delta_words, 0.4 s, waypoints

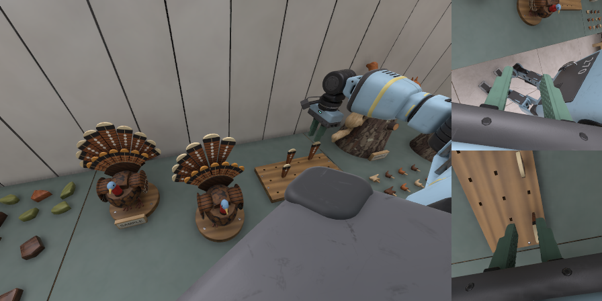R 349 406 546, -3 100 -1, -26 0 96, 26. L -355 170 -61, 54 71 45, 84 -48 -24, 37. Base. Head -40 42. Camera 580, 0 66 75, 100 0 0

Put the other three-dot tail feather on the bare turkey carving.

R right 34 down 39 away 17 tipright 2 L right 0 B500500500
